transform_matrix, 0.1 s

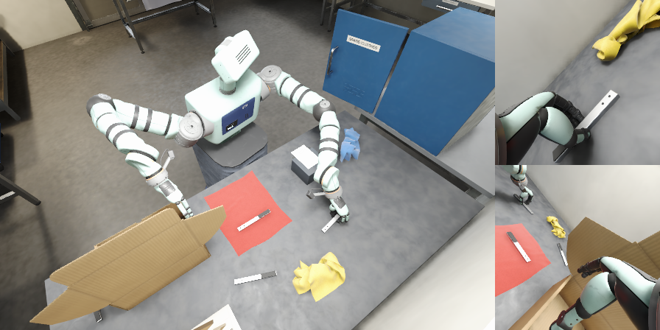R 359 -431 226, 0 0 -100, 100 0 0, 81, tips 13 -10 103, 18 89 104, 3 90 105. L 688 4 13, 0 -1 -100, -100 2 0, 11, tips 13 -27 104, 17 -51 105, 4 -51 105. Base. Camera 822 -480 925, -50 35 -79, 65 75 -7
right matrix: -0.001 1.000 -0.003 0.359 1.000 0.001 0.003 -0.431 0.003 -0.003 -1.000 0.226; gripper: 0.081; thumb: 0.013 -0.010 0.103; index: 0.018 0.089 0.104; middle: 0.003 0.090 0.105
left matrix: -0.017 -1.000 0.000 0.688 -1.000 0.017 -0.006 0.004 0.006 0.000 -1.000 0.013; gripper: 0.011; thumb: 0.013 -0.027 0.104; index: 0.017 -0.051 0.105; middle: 0.004 -0.051 0.105
base: 0.000 0.000 0.000

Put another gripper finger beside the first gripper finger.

right matrix: -0.001 1.000 -0.001 0.359 1.000 0.001 0.001 -0.431 0.001 -0.001 -1.000 0.226
left matrix: -0.017 -1.000 0.000 0.688 -1.000 0.017 -0.006 0.005 0.006 0.000 -1.000 0.015; gripper: 0.000; thumb: 0.015 -0.047 0.097; index: 0.017 -0.039 0.100; middle: 0.004 -0.044 0.102
